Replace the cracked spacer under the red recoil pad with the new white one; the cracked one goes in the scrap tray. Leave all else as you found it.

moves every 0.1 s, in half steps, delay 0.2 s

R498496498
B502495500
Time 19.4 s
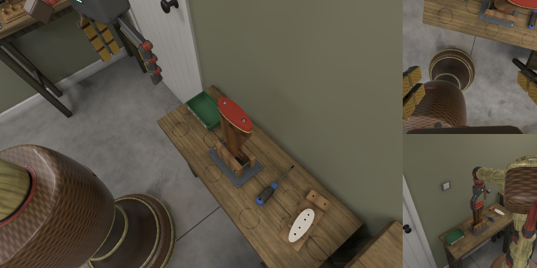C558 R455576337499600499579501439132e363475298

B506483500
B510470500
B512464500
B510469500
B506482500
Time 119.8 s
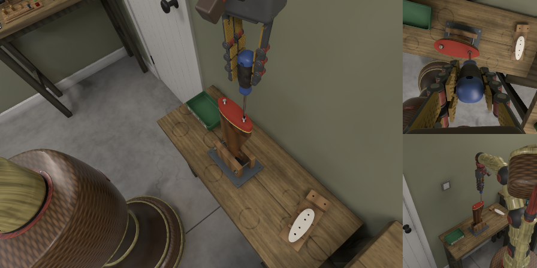C558 R511579331500600500589500455030e412487301

R496506499498382500500
R496506499498382500500
R494506499498382498500
R494504499498382498500
R494504499500380498500
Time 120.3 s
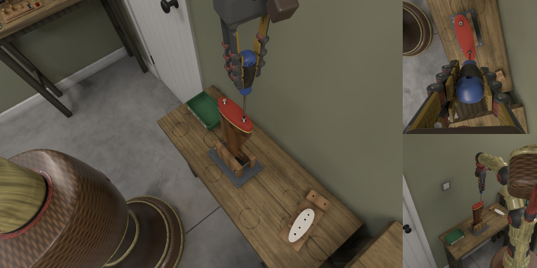C558 R511579331500600500588500548030e412487301

R496504499500380500500
R496502499500390500500
R496494499500430500500
R496486499500480498500
R496484499500538498500
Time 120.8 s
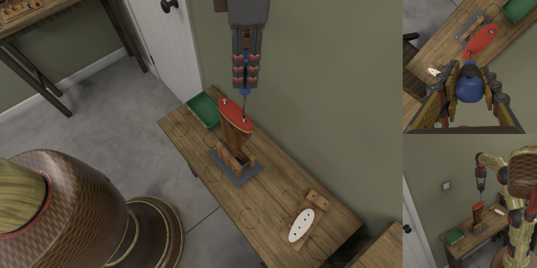C558 R511579331499600500495500600030e412487301

R494486501502582500500
R494494501502602500500
R498496500500606500500
R500496500500606502500
R498496500502606502500
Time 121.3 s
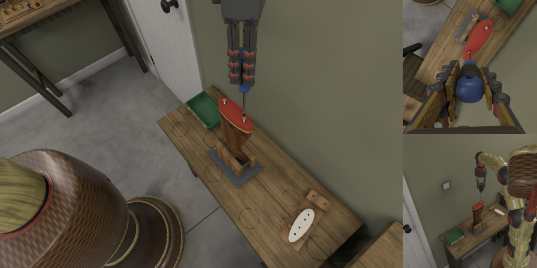C558 R510577331500600500548500588030e411486301

R498496498502606500500
R496496499500598500500
R496500499500562500500
R498504500500524500500
R498508500
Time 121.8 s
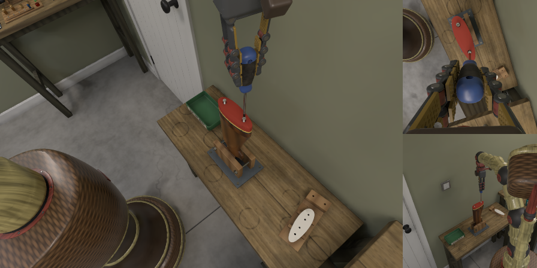C558 R511577331500600500599500515030e412487301

R498510498
R496506499
hold
hold
hold
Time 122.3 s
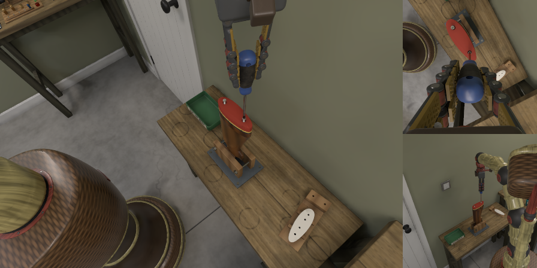C558 R511579331500600500599500510030e412487301

R496506499500456500500
R494506499500414498500
R494506499498394498500
R494506499498392498500
R496506499498392500500
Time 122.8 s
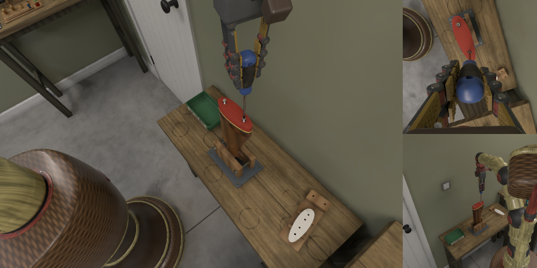C558 R511579331500600501588500548030e412487301

R496506499498392500500
R496506499500392500500
R495504497500398500500
R496494499500434500500
R494486499
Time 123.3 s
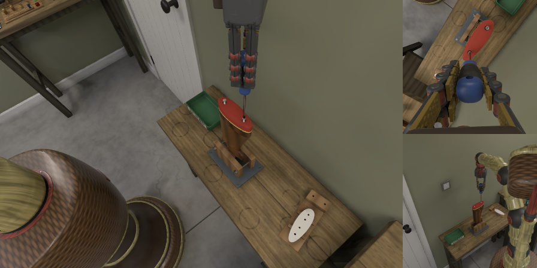C558 R511579331500600500519500598030e412487301

R494484499
hold
hold
hold
hold
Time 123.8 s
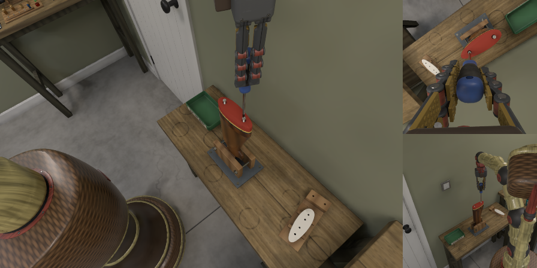C558 R510578331499600500490500600030e411486301

hold
R498496500
hold
hold
hold
R498486500500502498500
